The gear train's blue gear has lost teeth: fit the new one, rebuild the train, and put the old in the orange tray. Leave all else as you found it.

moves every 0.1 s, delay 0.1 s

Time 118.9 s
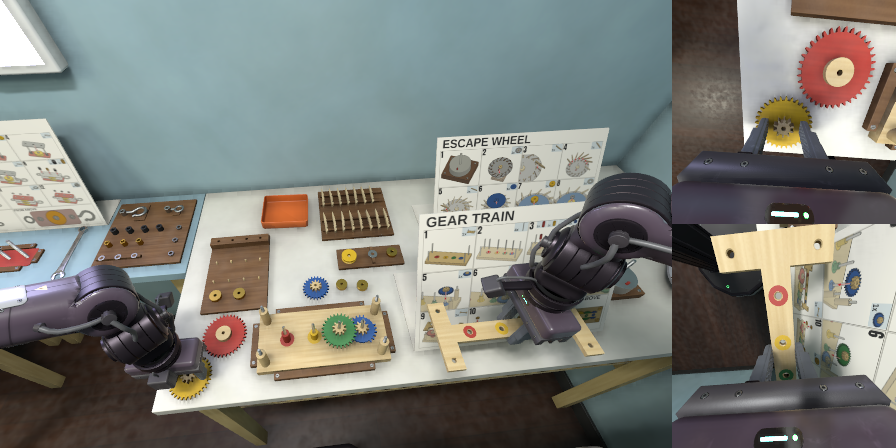C548 R574634300500600500489500599029e626550253 L425665290500600500599500510044e373556255 E494549

L500468499
L502453500
L508445500
L524449505e507480516
L541462510e519478540
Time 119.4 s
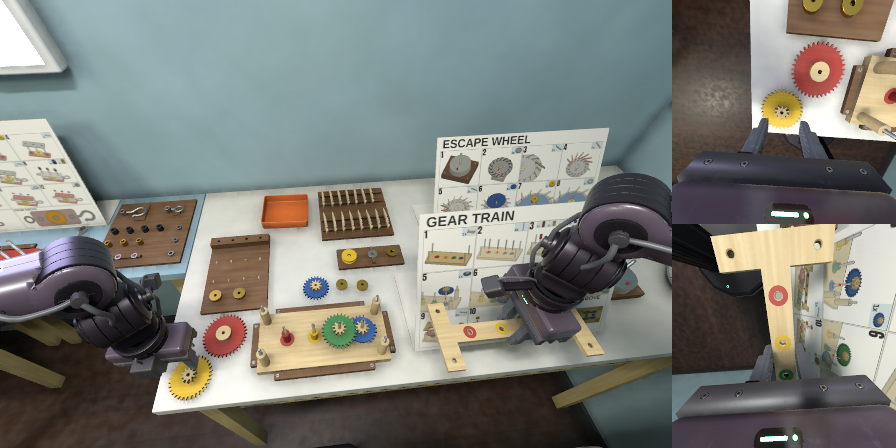C548 R574634300500600500489500599029e627550253 L427647290500600501599500510044e371550251 E494549

L554479514499500500500e533476556
L560493516e545482561
L562499516e550491557
L563499514e557488550
L562499514e560490542
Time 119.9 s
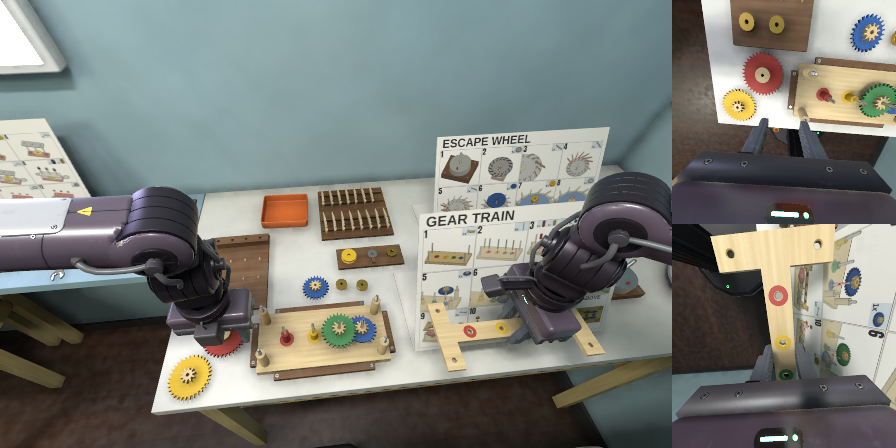C549 R574634300500600499489501599029e626550253 L455636298500600500599500510044e390540278 E494549

L561499515e559497534
L561499515e558503527
L559501515e557505521
L549510512
L536521508
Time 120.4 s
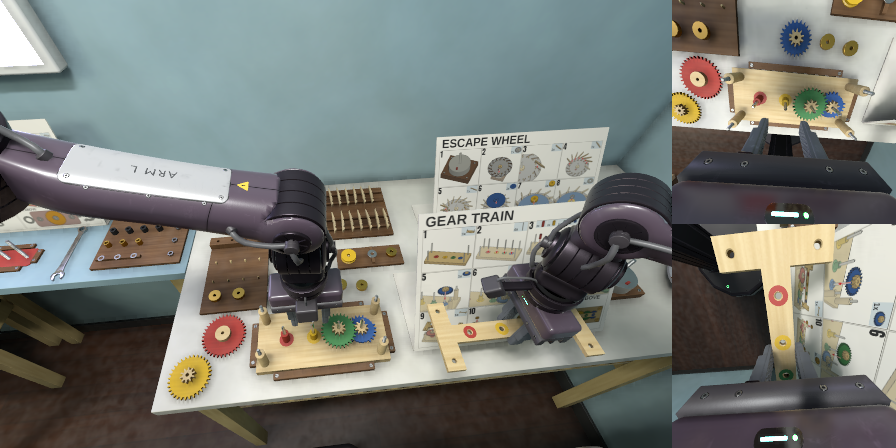C549 R574634300500600500489500599029e626550253 L489636307499600500599501510044e422539296 E494549

L518532504
L504537501
L498533499
L497525499501500500476
L498513499e502513500
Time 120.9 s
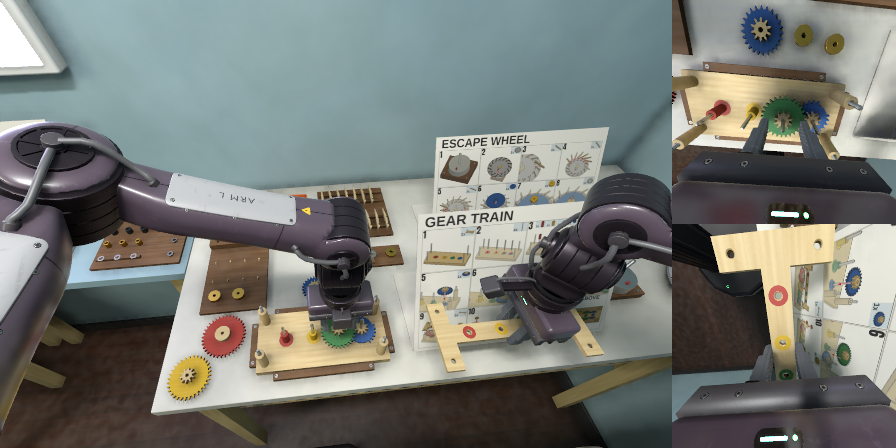C549 R573634300500600500489500599029e626550253 L499653309500600500599500510044e434549299 E494549

L499504499
hold
hold
hold
hold
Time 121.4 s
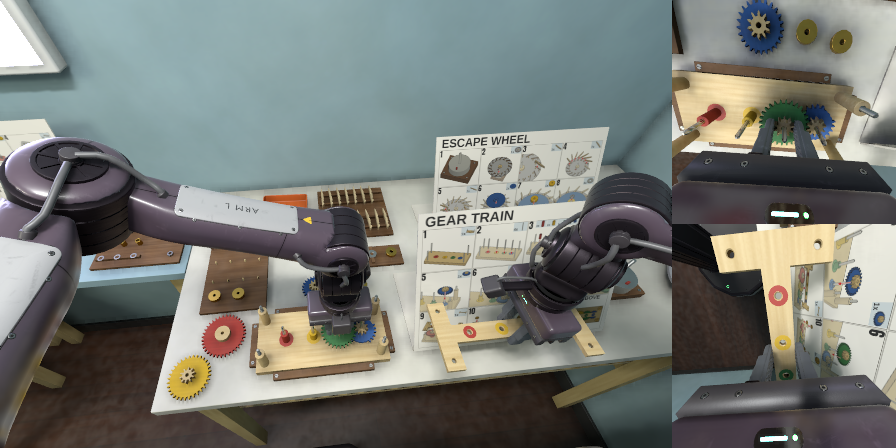C549 R574634300500600500489500599029e626550253 L499656309500600500599500510027e434552299 E494549

hold
hold
L499499499500500499490
hold
L499499499500500500500
hold
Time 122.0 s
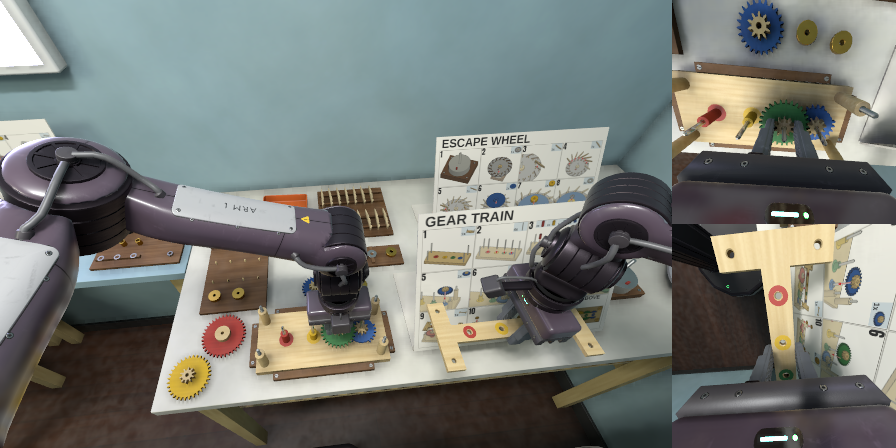C549 R574634300500600500489500599029e626550253 L499656309500600500599500510027e434552299 E494549

hold
hold
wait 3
L498500499
hold
hold
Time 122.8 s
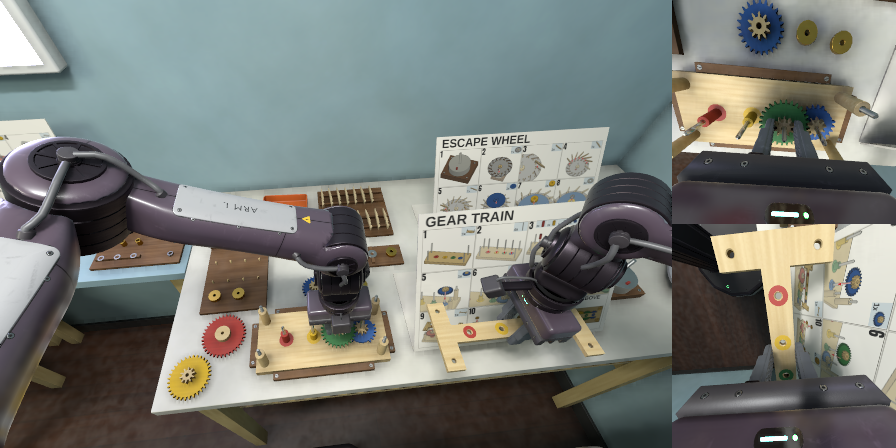C549 R574634300500600500489500599029e626550253 L499656309500600500599500510027e434552299 E494549

hold
L499488499
L499476499
L499467498
L498463500
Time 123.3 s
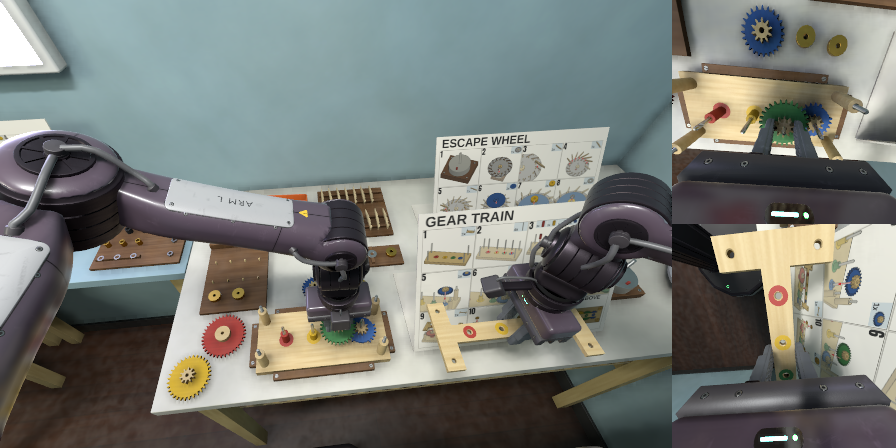C549 R574634300500600500489500599029e626550253 L499651309500600500599500510027e433550299 E494549

L492466511e494477497
L484473524e494472495
L477485538e492478495
L471495547
L469499550
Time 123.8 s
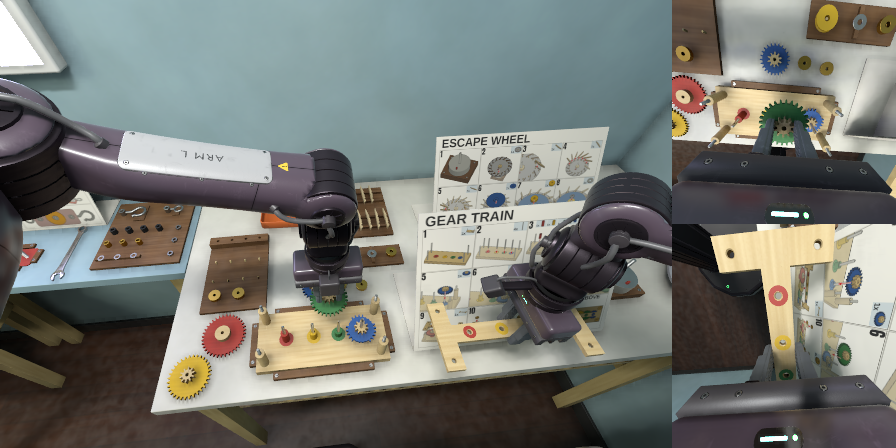C548 R574634300500600500489500599029e626550253 L493636320500600500599500510027e428537297 E494549

L468500551
L469502550
L471507547
L476524537
L483541525
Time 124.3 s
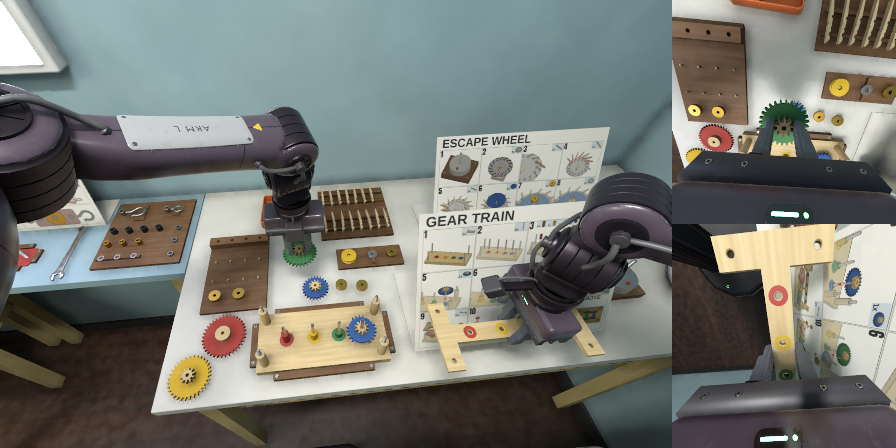C549 R574634300500600500489500599029e626550252 L476637347500600499599500510027e429539297 E494549

L491550512
L497550503
L500540498
L500527497501500500517
L499513497
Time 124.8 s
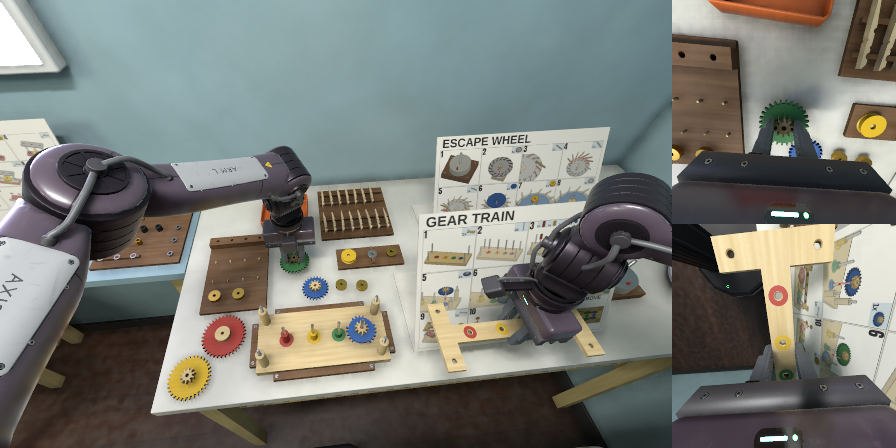C549 R574634300500600500489501599029e626550252 L472661355500600500599500510027e436555299 E494549

hold
L500500499
hold
hold
hold
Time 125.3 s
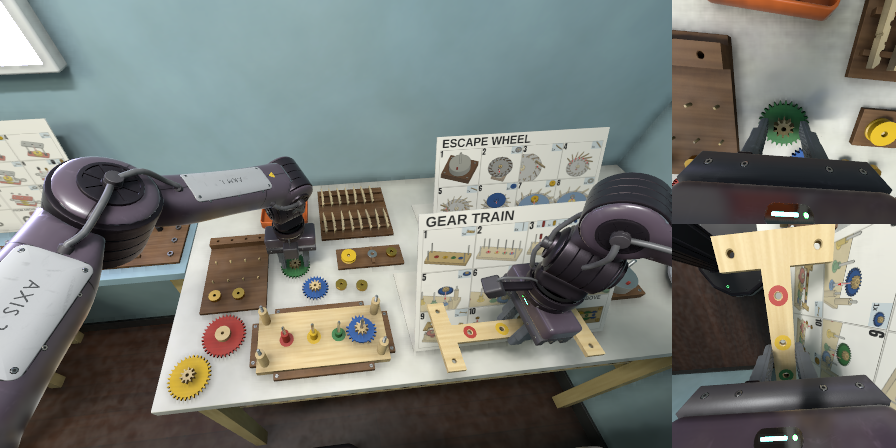C549 R574634300500600500489500599029e626550252 L472665355500600500599500510044e437558299 E494549

hold
L499485498
L499469498
L499454497
L503446493
L513449482
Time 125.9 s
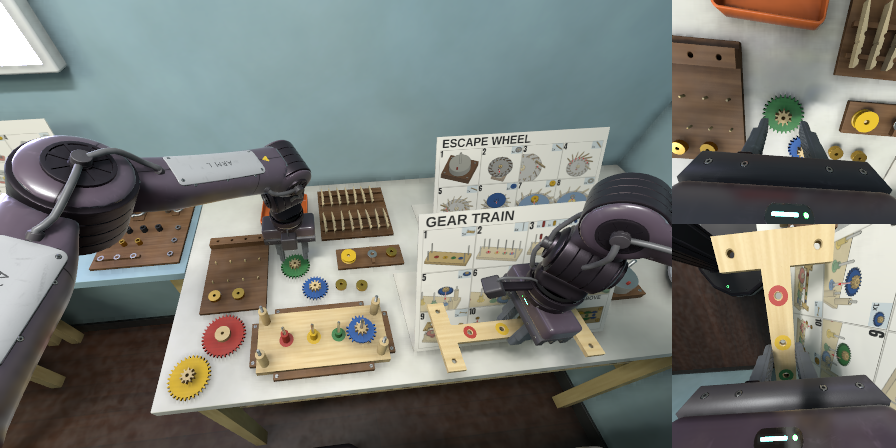C549 R574634300500600499489501599029e626550252 L472653354500600500599500510044e433550298 E494549

L524460469
L533477459
L538491454
L540498452e511498501
L540500452
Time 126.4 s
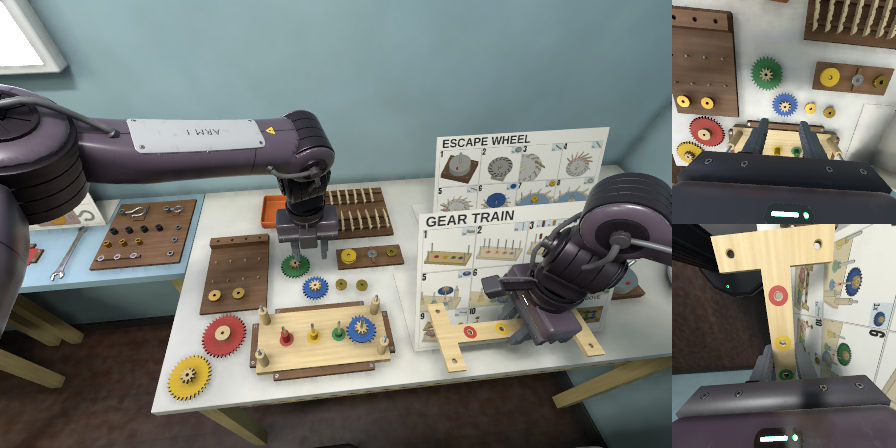C549 R574634300500600500489500599029e626550252 L486636338500600501599500510044e430539297 E494549

L540500452
L538501453
L531510461
L523520471
L511527484
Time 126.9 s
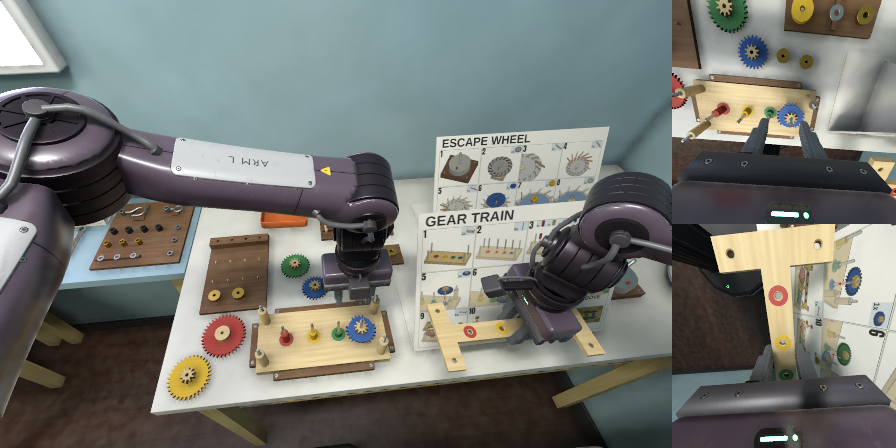C548 R574634300500600500489500599029e626550253 L507638314500600501599500510044e440541299 E494549

L502530495
L499530500
L499527499
L499521498
L499515499500500499476
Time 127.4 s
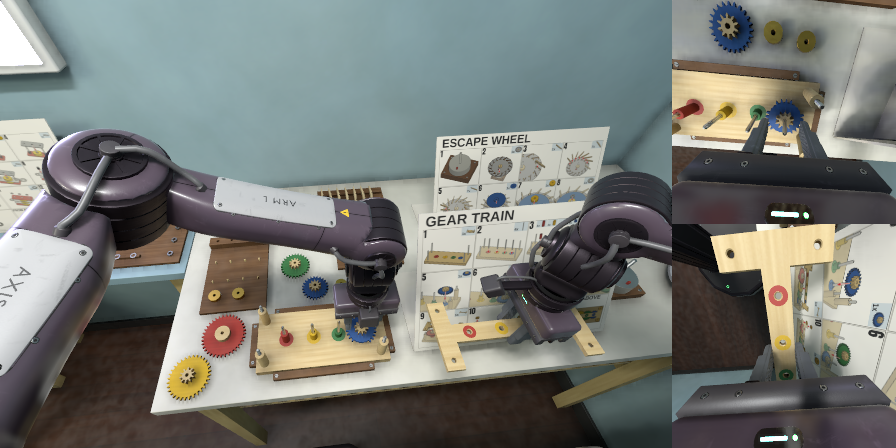C549 R573634300500600500489501599029e626550253 L510653310500600500599500510044e445551299 E494549

L499508499
hold
hold
hold
hold
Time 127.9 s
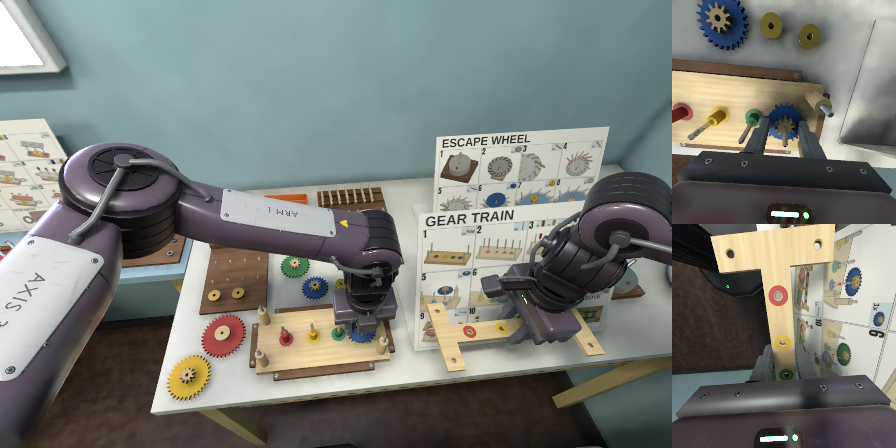C549 R573634300500600500489500599029e626550253 L510658310500600500599500510034e445554299 E494549

hold
hold
hold
L499500499500500500490
hold
hold
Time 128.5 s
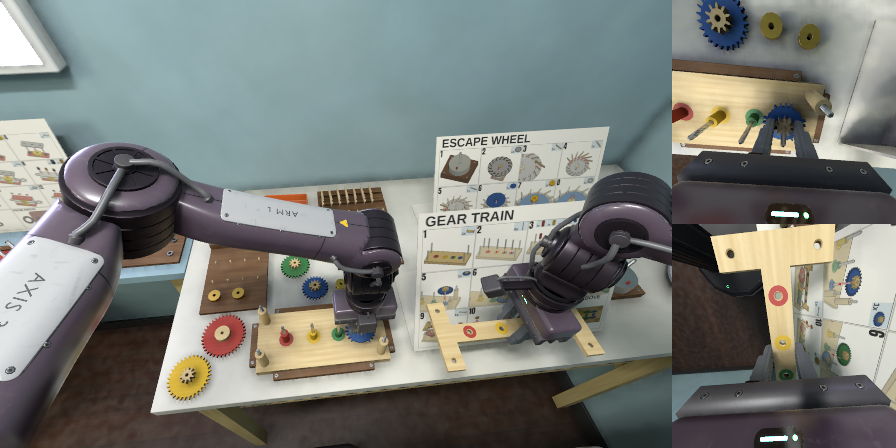C549 R573634300500600500489500599029e626550253 L510658310500600500599500510027e445554299 E494549

hold
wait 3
Re500499501 L499486499e501490500
L499472499e497482500
L499462499e497477499
L497459499e493478499
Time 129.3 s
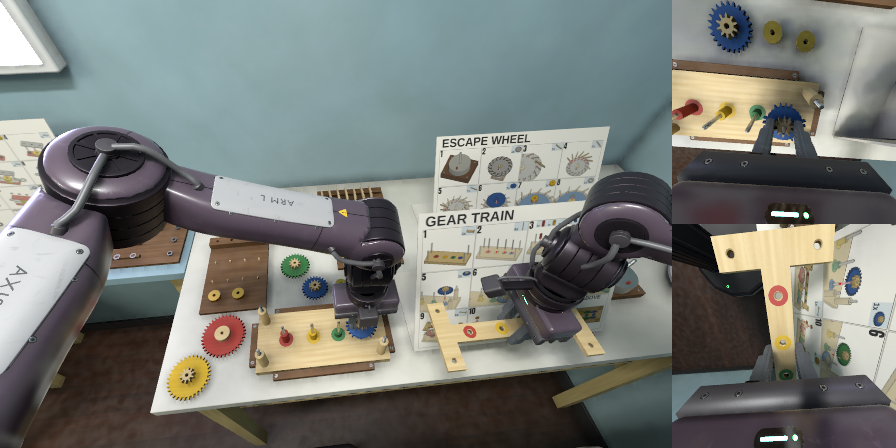C549 R573634300500600499489501599029e626550253 L510650310500600500599500510027e444549299 E494549

L487463506e487478498
L474473514e481475496
L461485521500500500500e474478495
L453494527e469487495
L449499529e468493494
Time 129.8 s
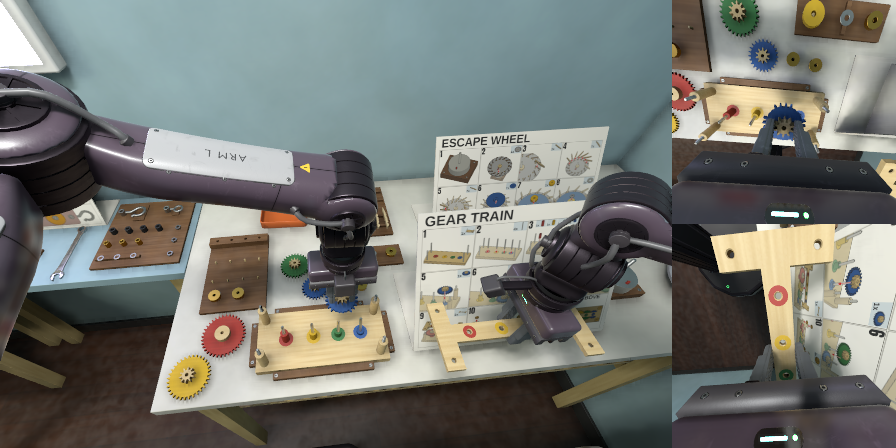C549 R573634300500600500489500599029e626550253 L498636318500600500599500510027e434537297 E494549

L449501529e469501494
L450503528e470506494
L452509526e477507495
L462525521
L474542514
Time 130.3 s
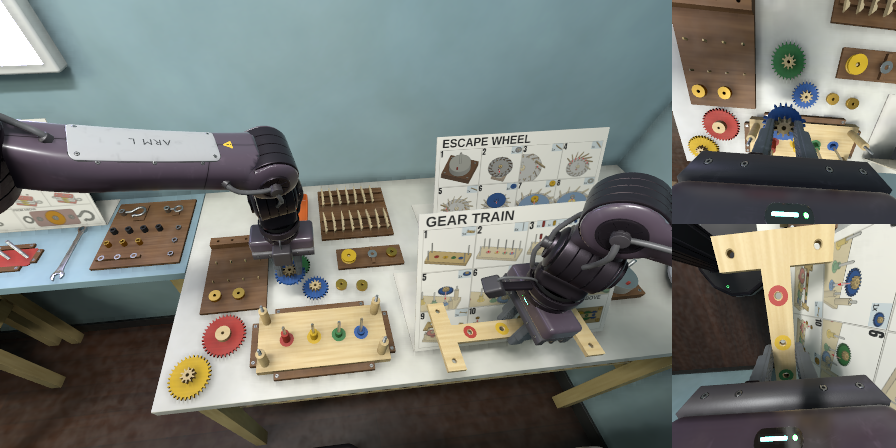C549 R574634300500600500489500599029e626550252 L472639334500600500599500510027e418537294 E494549

L487550506
L496548501
L500538499
L500526498501500500517
L500512498
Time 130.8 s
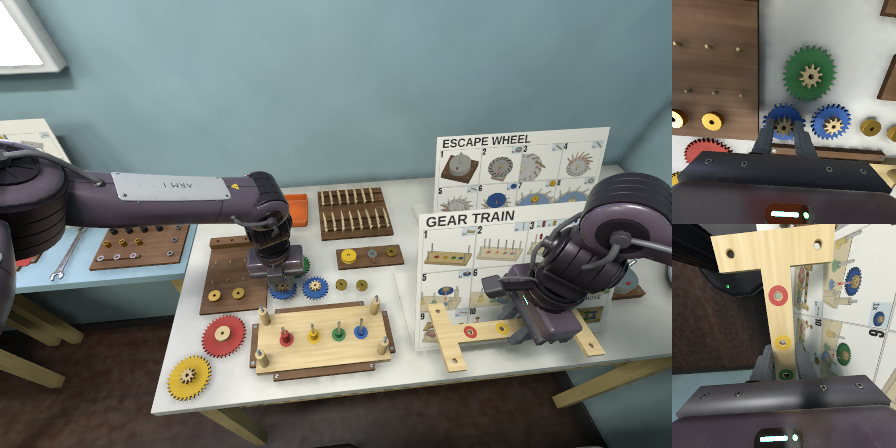C549 R574634300500600500489501599029e626550252 L467663336500600500599500510027e419551296 E494549

hold
L499500499
hold
hold
hold
hold
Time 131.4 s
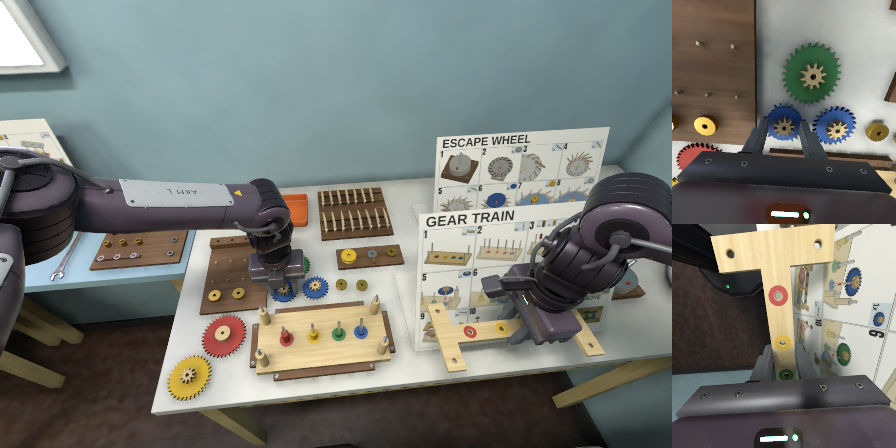C549 R574634300500600500489500599029e626550252 L467665337500600500599500510044e420553296 E494549

L499486499
L499471499
L500456499e495473497
L502448498e497468496
L509449500
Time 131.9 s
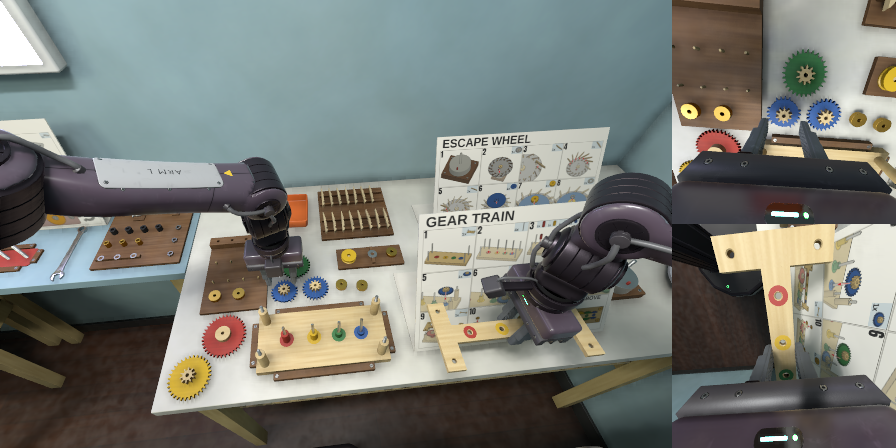C549 R574634300500600500489500599029e626550252 L467651337500600501599500510044e417546295 E494549

L518458501
L521475502
L519490502
L517499501
L516504501
